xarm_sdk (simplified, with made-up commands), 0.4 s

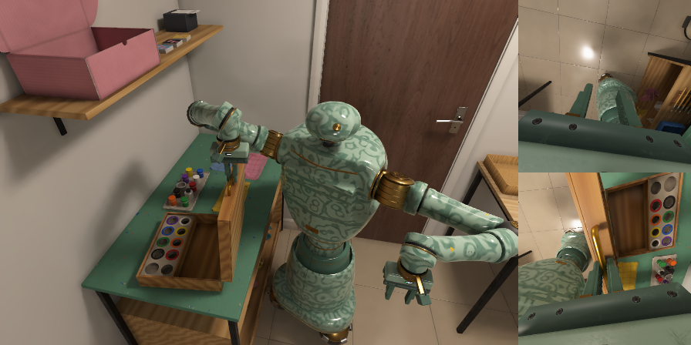R 407 -179 1167, 0 -1 -100, 54 -84 0, 10. L 344 369 948, 0 0 -100, 37 -93 0, 41. Base. Camera 944 355 1750, -63 -50 -60, -61 79 -2
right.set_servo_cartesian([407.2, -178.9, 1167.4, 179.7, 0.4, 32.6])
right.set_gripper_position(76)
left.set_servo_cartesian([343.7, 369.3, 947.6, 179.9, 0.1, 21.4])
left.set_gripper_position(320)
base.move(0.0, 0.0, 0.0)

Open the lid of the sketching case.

right.set_servo_cartesian([401.8, -169.6, 1166.4, 180.0, 0.4, 32.9])
right.set_gripper_position(0)
left.set_servo_cartesian([343.9, 369.4, 947.4, 179.9, 0.2, 21.4])
